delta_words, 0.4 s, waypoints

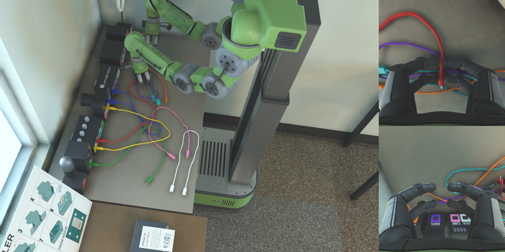R -83 1263 1346, -1 100 0, -11 0 -99, 18, tips 19 -17 131, 18 17 130, -18 17 131, -18 -18 130. L -127 1334 1171, 10 99 4, -41 1 91, 14, tips 18 17 129, 18 -13 128, -18 -13 128, -18 13 128. Base. Camera 1337, 6 82 56, 100 -8 0

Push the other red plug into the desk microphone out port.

R away 1 tipaway 0 close 1t500499500i500500500m500500500r500499500 L right 0 tipaway 0 open 6t500499502i500494502m500496503r500505502 B500500500
